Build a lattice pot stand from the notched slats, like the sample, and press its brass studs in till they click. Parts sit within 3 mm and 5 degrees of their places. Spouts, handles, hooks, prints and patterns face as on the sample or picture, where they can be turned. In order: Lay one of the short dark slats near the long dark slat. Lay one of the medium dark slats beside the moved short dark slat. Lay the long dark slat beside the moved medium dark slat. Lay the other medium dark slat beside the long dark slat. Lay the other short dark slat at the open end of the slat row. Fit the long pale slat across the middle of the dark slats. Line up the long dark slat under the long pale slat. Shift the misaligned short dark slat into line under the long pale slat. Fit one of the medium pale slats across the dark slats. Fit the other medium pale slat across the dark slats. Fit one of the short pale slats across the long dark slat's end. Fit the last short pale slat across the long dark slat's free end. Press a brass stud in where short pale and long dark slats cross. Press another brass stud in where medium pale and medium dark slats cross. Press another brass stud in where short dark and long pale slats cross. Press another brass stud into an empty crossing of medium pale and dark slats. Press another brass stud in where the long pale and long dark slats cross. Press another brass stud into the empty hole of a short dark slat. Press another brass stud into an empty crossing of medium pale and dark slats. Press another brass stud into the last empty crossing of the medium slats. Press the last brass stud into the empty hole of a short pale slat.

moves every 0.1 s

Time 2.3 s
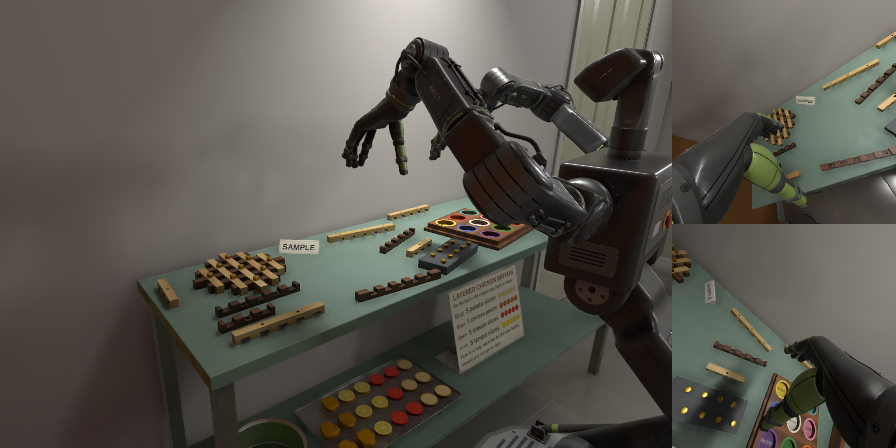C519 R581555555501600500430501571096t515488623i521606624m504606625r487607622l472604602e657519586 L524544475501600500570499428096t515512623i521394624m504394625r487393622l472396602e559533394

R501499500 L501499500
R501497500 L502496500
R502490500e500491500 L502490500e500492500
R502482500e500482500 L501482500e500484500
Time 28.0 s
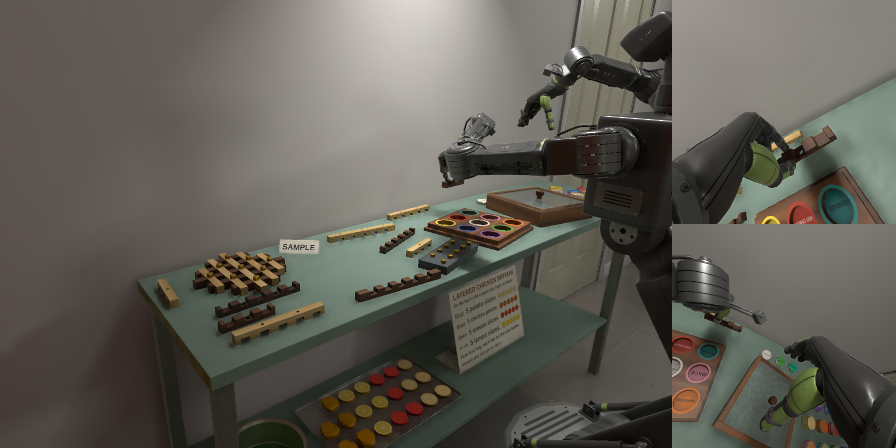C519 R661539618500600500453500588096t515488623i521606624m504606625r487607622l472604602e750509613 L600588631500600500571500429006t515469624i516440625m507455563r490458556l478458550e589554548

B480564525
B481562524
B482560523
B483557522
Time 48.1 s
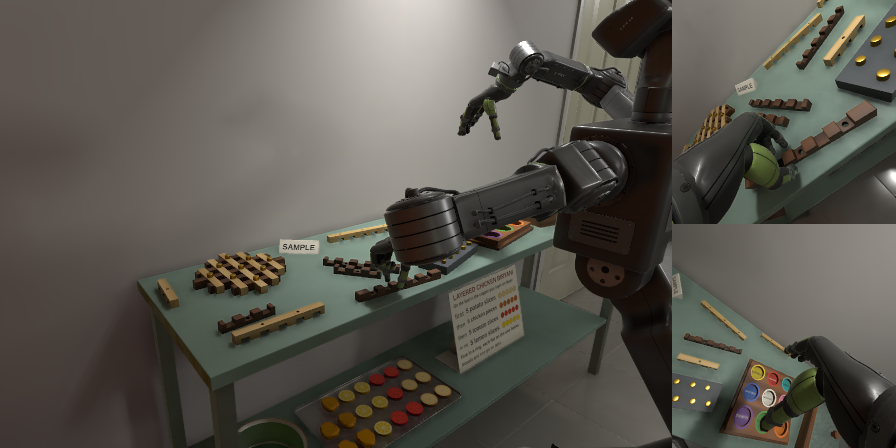C519 R601539565500600500439500580096t515488623i521606624m504606625r487607622l472604602e687509572 L537615489500600500551500414016t515475625i515431626m506456574r490460566l479460559e532549394

Lt500497500i500504500
Lt500493498i500507498m500500499r500500499
Lt500495500i500506500m500500501r501500500
Lt500497500i500504500m500500501r500500501
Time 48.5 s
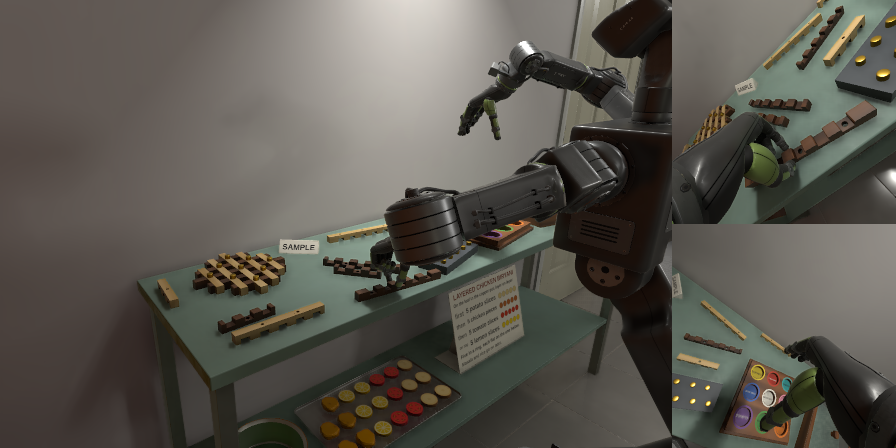C519 R601539565500600500439500580096t515488623i521606624m504606625r487607622l472604602e687509572 L538615489500600500551500414007t515469624i515438625m506456574r490460566l479460559e532549394

Lt500501500i500499500r500500501
Lt501496498i501504498m500500498r500500498l500500499
Lt501491497i501509497m500500497r500500497l500500497
Lt501490497i501509497m500500497r500500497
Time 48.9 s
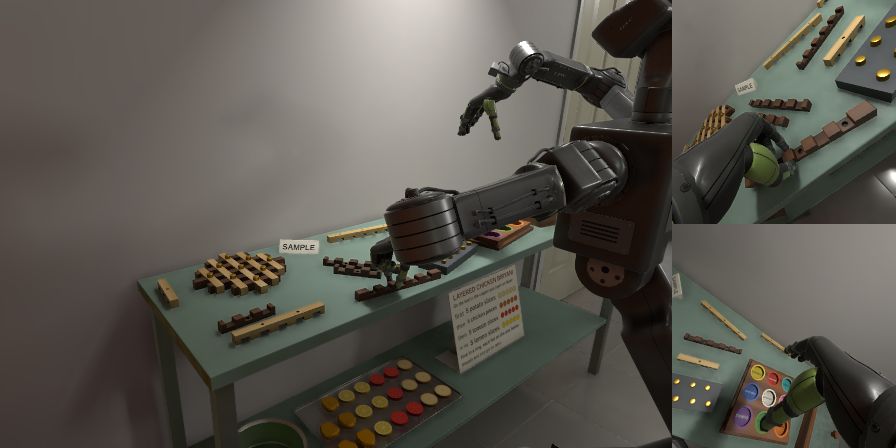C519 R601539565500600500439500580096t515488623i521606624m504606625r487607622l472604602e687509572 L537615489500600500551500414006t515469624i516438625m507456573r490460565l479460558e532549394

Lt501490497i502510497m500500497r500500497l501499498
Lm500500497r500500497l501499498
Lm500500497r500500497l501499498
Lm500500497r500500497l500500498
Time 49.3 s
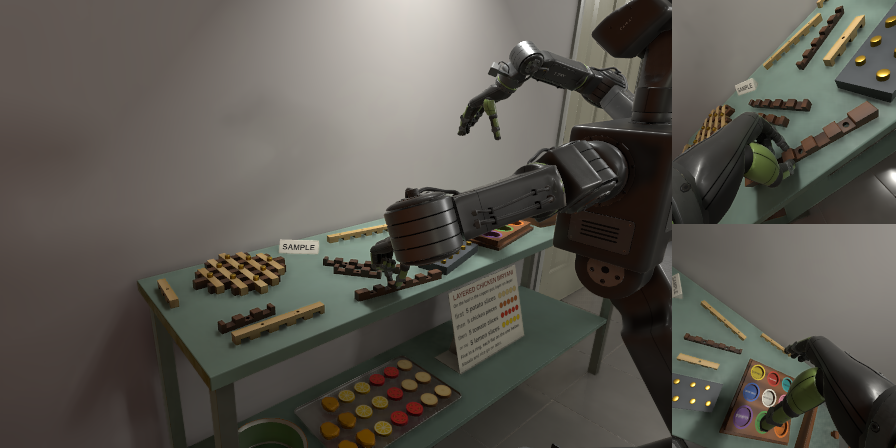C519 R601539565500600500439500580096t515488623i521606624m504606625r487607622l472604602e687509572 L537615489500600500551500414005t515468623i516439625m507456569r490460561l479459555e532549394

L502498499
L502494499m500500497r500499497l500500498
L501490500
L501483500m500500497l500499498
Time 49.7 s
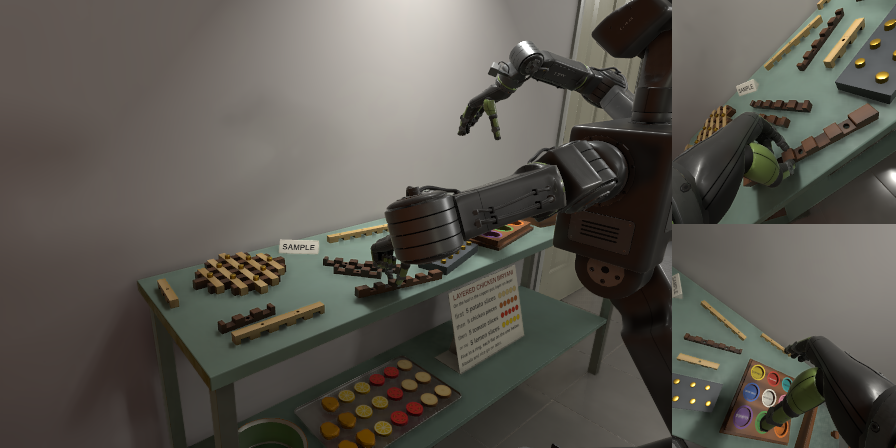C519 R601539565500600500439500580096t515488623i521606624m504606625r487607622l472604602e687509572 L538613489500600500551500414005t515468623i516439625m507456566r491459558l479459552e532548394

L500477501500501500500r499499499
L497475508500505500500
L494476517500509500500m500499499r499499499
L490484526500513499500
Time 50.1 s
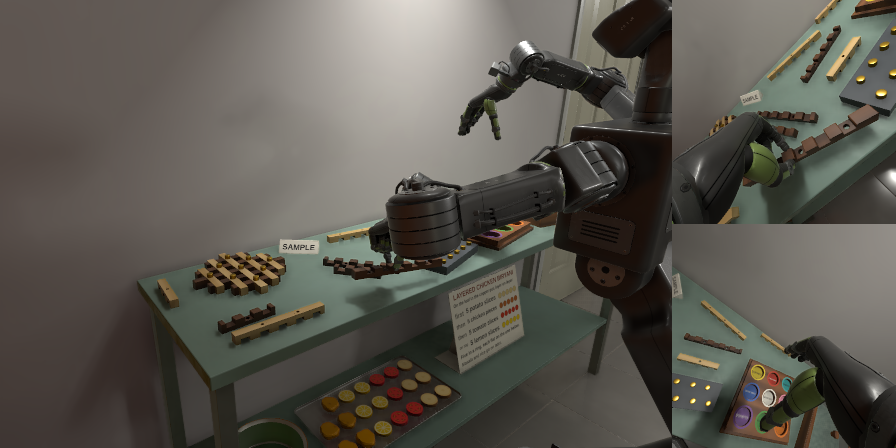C519 R602539565500600500439500580096t515488623i521606624m504606625r487607622l472604602e687509572 L536604491500600500546500411005t515468623i516439625m507456564r490458557l478458551e532547395

L487493531500517499500
L485497533500518499500e490513526
L485498533501518499500e490510531
L486498533501517499500
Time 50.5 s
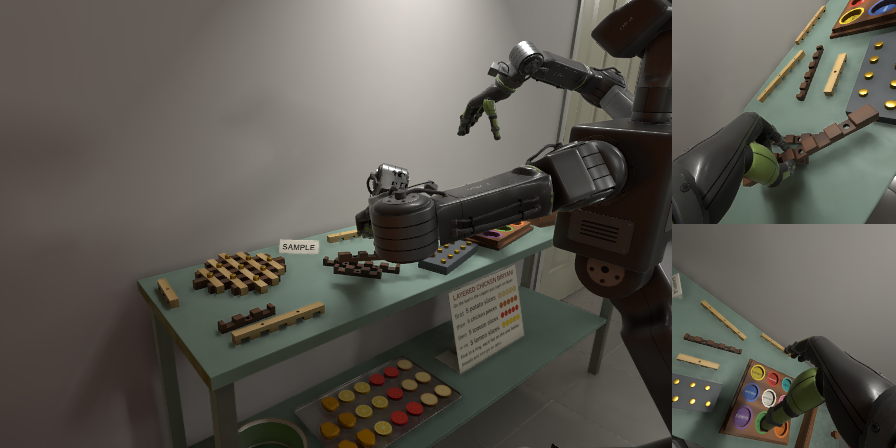C519 R601540565500600500439500580096t515488623i521606624m504606625r487607622l472604602e687509572 L529602507502600500520500402006t515468623i516439625m507455563r490458556l478458551e527553406

L486498533500517500500
L485498533500518500500
L485499533500518499500
L487501531501516499500
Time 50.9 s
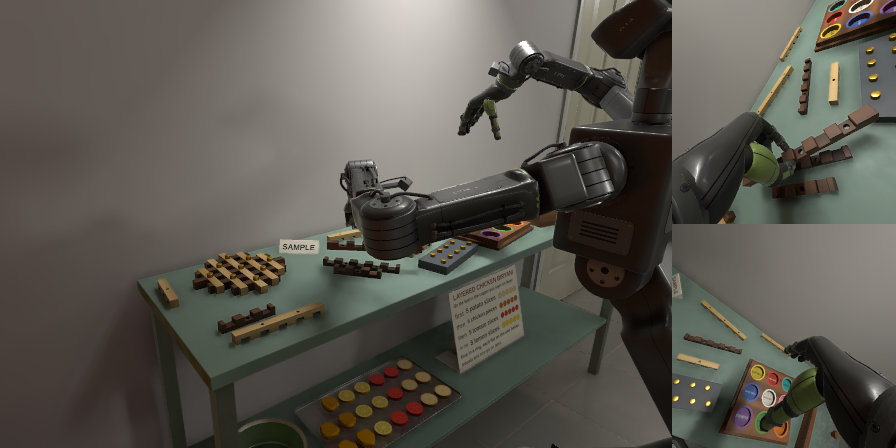C519 R601539565500600500439500580096t515488623i521606624m504606625r487607622l472604602e687509571 L523602520504600499497499400006t515468623i516439625m507455563r490458556l478458551e524558423

L489505527501515500500
L492510519500511501500
L495513512500507501500
L498509505500504500500
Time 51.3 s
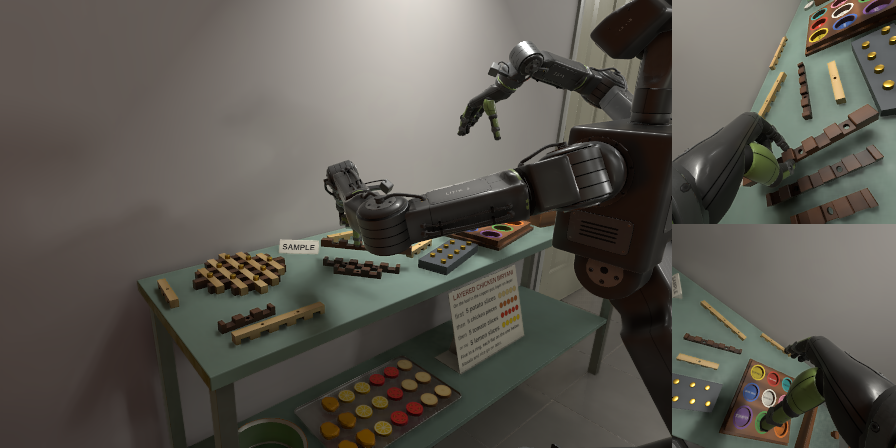C519 R601539565500600500439500580096t515488623i521606624m504606625r487607622l472604602e687509571 L518606531504600499477500403006t515468623i516439625m507455563r490458556l478458551e525562435

hold
L501499499
hold
hold
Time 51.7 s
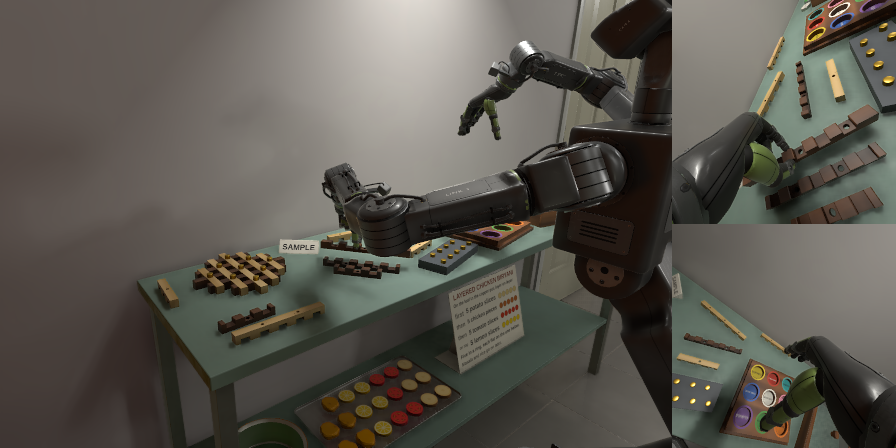C519 R601539565500600500439500580096t515488623i521606624m504606625r487607622l472604602e687509571 L518607531504600499475500403006t515468623i516439625m507455563r490458556l478458551e525562436

L501507500500499500500
L500514501500499499500
L501515500
L501512500
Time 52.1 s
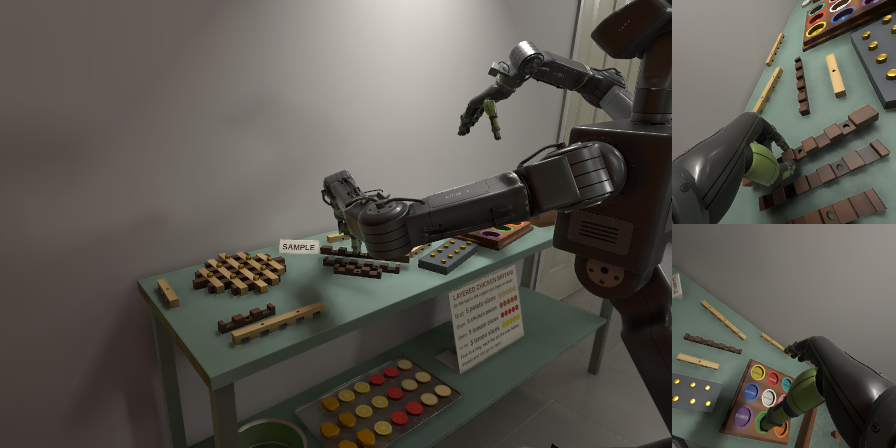C519 R601539565500600500439500580096t515488623i521606624m504606625r487607622l472604602e687509571 L518612531505600498476500403006t515468623i516439625m507455563r490458556l478458551e526564436

L501508500
L501505500
hold
L501500499t502490498r500499499
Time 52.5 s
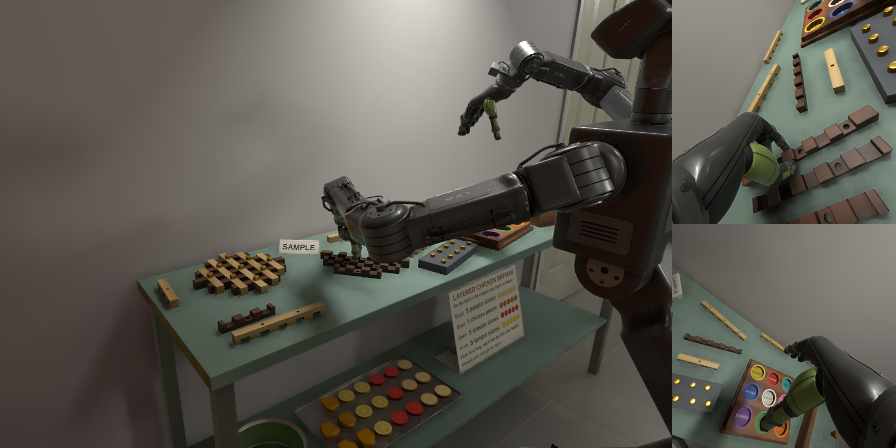C519 R601539565500600500439500580096t515488623i521606624m504606625r487607622l472604602e687509571 L518615531505600499476500403006t515468623i516439625m507455563r490458556l478458551e526565436

hold
hold
hold
L501499499
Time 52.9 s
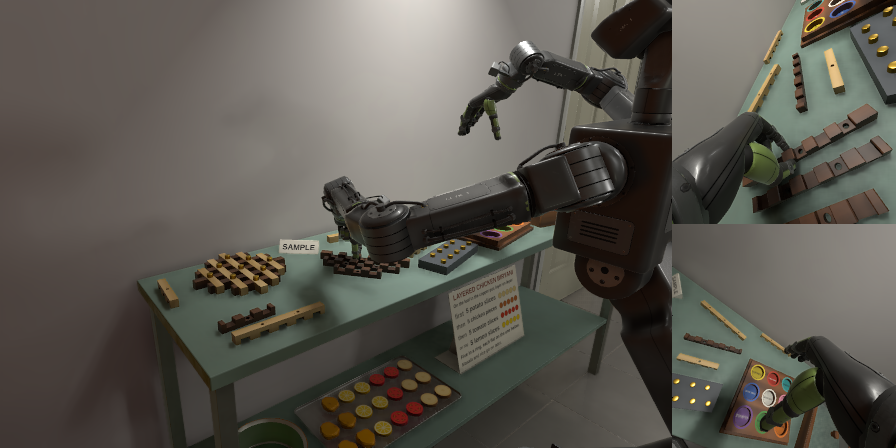C519 R602539565500600500439500580096t515488623i521606624m504606625r487607622l472604602e687509571 L518615531505600499476500403006t516468624i516439625m507455563r490457556l478458551e526565436

Lt501493498i500507498
Lt500498499i500502499
Lt500501500i500499500
Lt500503500i501497500
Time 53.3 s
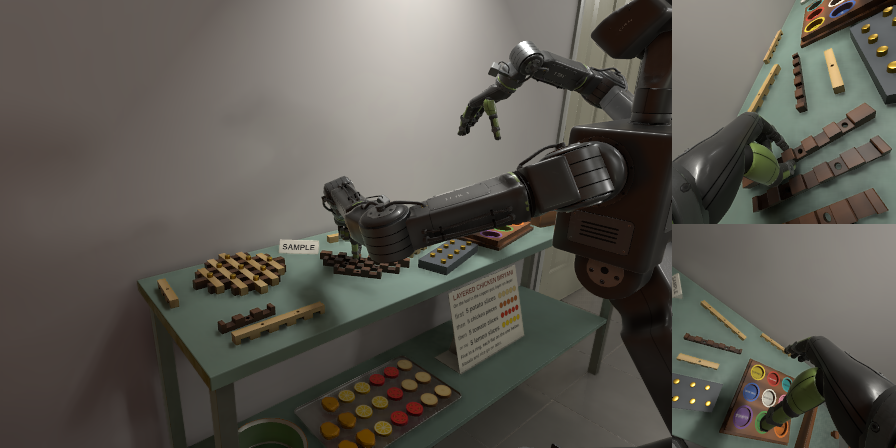C519 R601539565500600500439500580096t515488623i521606624m504606625r487607622l472604602e687509571 L518615531505600499476500403007t516469624i516438625m507455563r490457556l478458551e526565436

hold
Li500499500
L501497499t500502500i499499500m500501504r500502502l500501502
L501493499i499499500m500502507r500502506l500501503
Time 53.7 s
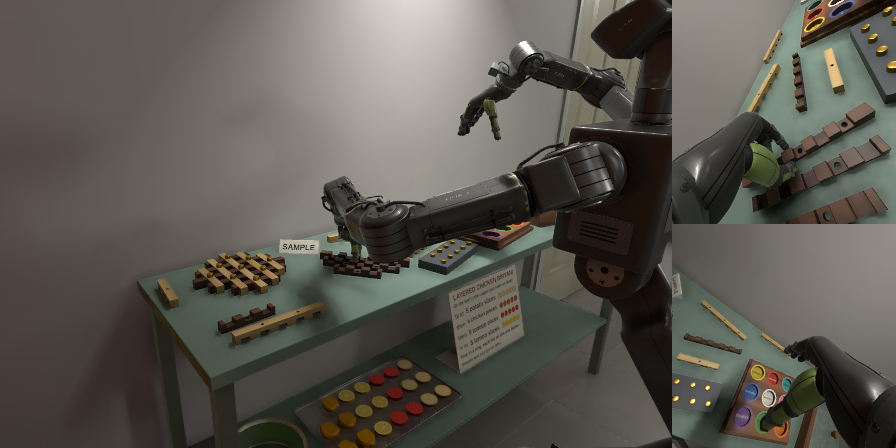C519 R601539565500600500439500580096t515488623i521606624m504606625r487607622l472604602e687509571 L518615531505600498476500403011t516472624i516436625m507456565r490459557l478459552e526565436

L502488500i499498500m500502507r500500505l501503504
L502480500m500502504r500500503l501501505
L502475501501499501500t500503500i500497500m499500502r500500502
L506478505501494501500m499500502r500500502l500500503
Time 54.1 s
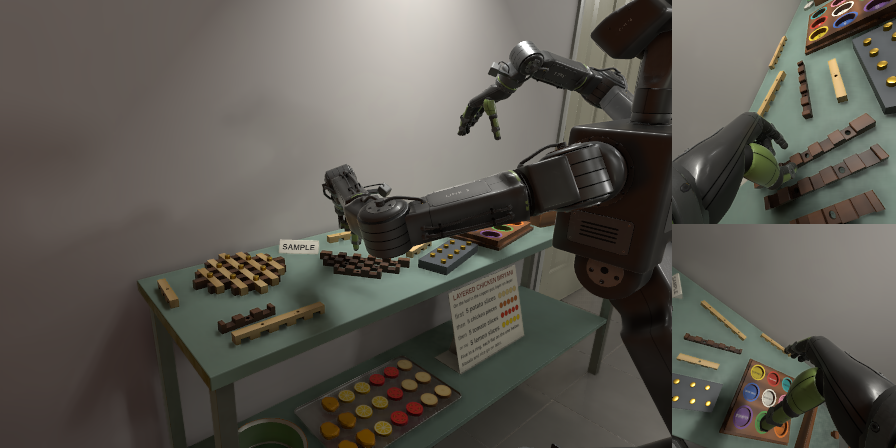C519 R601539565500600500439500580096t515488623i521606624m504606625r487607622l472604602e687509571 L518607532505600499478500402013t515474624i515433625m506458571r490459562l479461557e525563436

L510485508500489500500r500500502
L513489512499486500500m500499502r500500502l500500502e499494505
L515493514500484501500r500500502e499494507
L516495516500482501500
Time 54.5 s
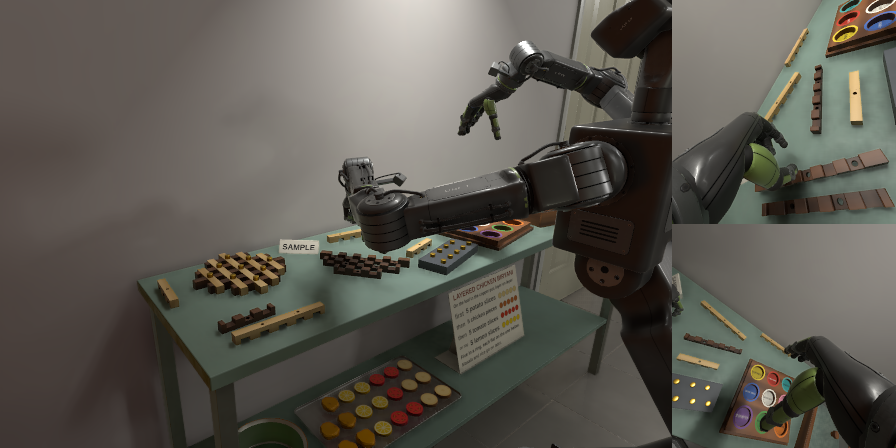C519 R601539565500600500439500580096t515488623i521606624m504606625r487607622l472604602e687509572 L523603537504600500500500400016t515475624i516431625m506457573r490459565l478461560e525560437

L516496515500482501500m500499501r500501501
L516495515500482501500r500501501
L516496515500482501500
L516497515500482501500
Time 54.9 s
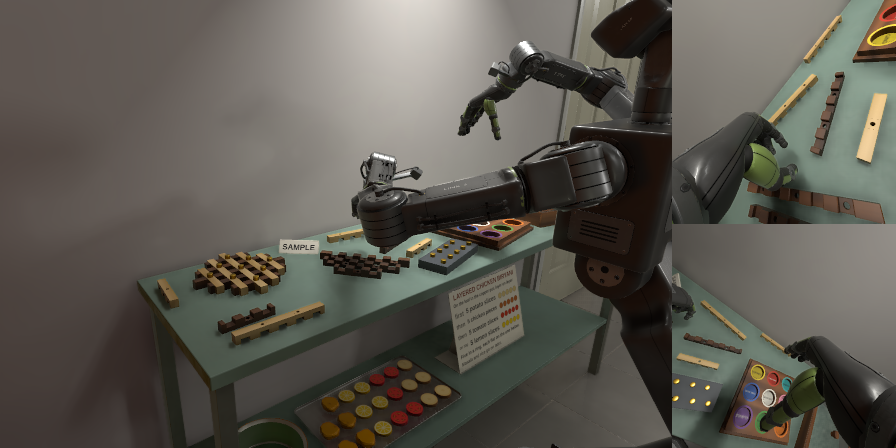C519 R602539565500600500439500580096t515488623i521606624m504606625r487607622l472604602e687509572 L529602543503600500523500403016t515475624i516431625m506456574r490460566l478461560e525561443

L516498515500482501500
L516499515500482501500
L516499515500482501500
L515499515500482501500
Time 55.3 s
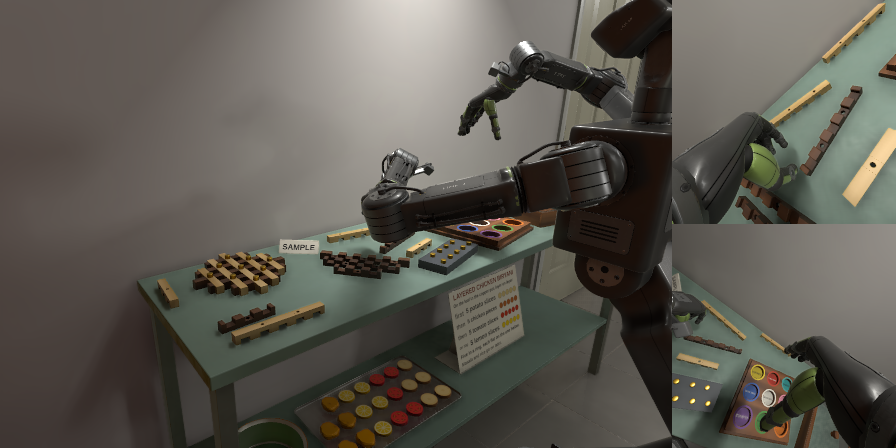C519 R602539565500600500439500580096t515488623i521606624m504606625r487607622l472604602e687509572 L536602550502600501549500413016t515475624i516431625m506456574r490460566l478461560e528563453

L515499515500482501500
L516500515500483501500
L516501515500483501500
L514502514499483501500e515500530
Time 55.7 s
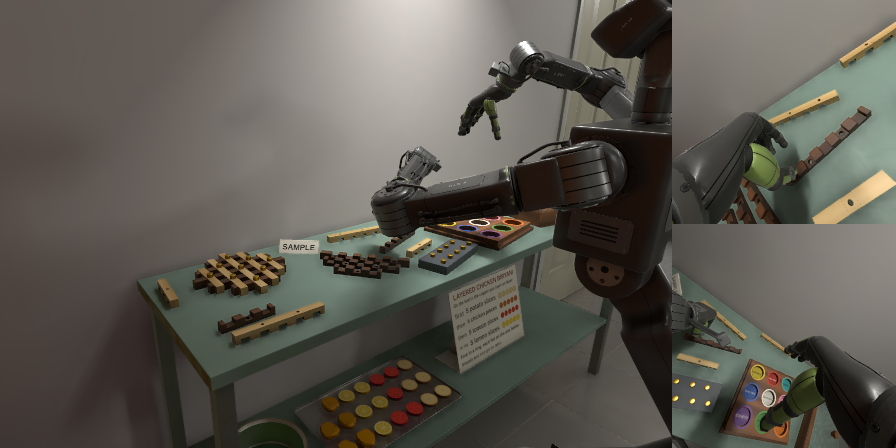C519 R602539565500600500439500580096t515488623i521606624m504606625r487607622l472604602e687509572 L543602558500600501572500431016t515475624i516431625m506456574r490460566l478461560e534564466

L513502512499485500500e514499526
L511503509500489500500
L507503506500492501500
L504503502500495500500
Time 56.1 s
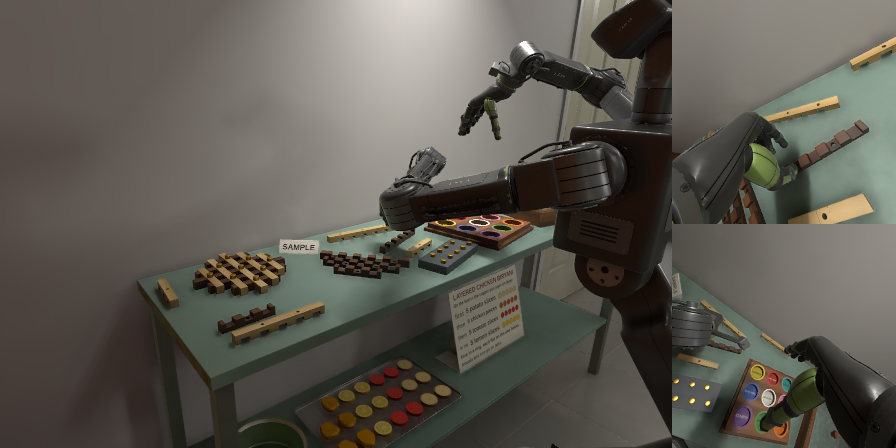C519 R602539565500600500439500580096t515488623i521606624m504606625r487607622l472604602e687509571 L547604562500600500582500443016t515475624i516431625m506456574r490460566l478461560e539565475

hold
L500499499500500500500
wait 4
L500499499
L499499498
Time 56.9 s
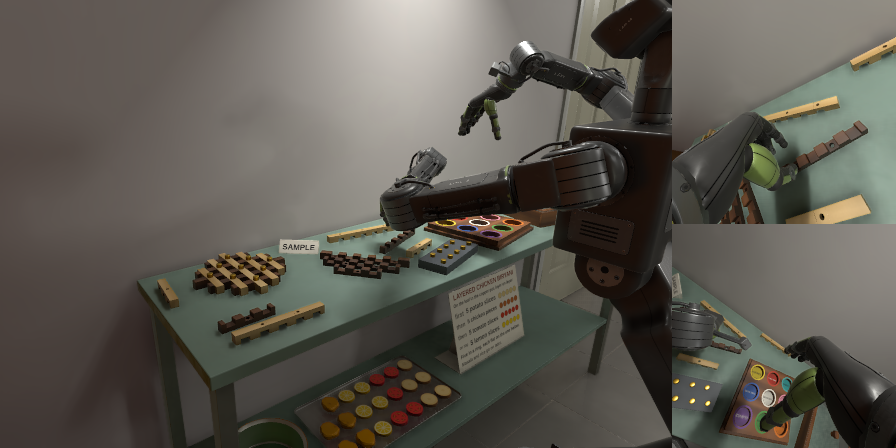C519 R602539565500600500439500580096t515488623i521606624m504606625r487607622l472604602e687509571 L547604562500600500583500444016t515475624i516431625m506456574r490460566l478461560e539565476

hold
hold
hold
L503507500
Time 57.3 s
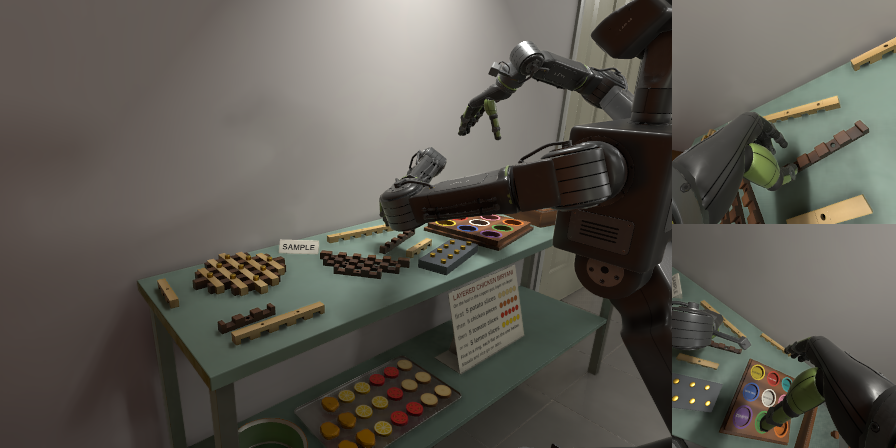C519 R602539565500600500439500580096t515488623i521606624m504606625r487607622l472604602e687509571 L547605562500600500583500444016t515475624i516431625m506456574r490460566l478461560e539565475

L505516501
L504519501
L502518500
L500514499
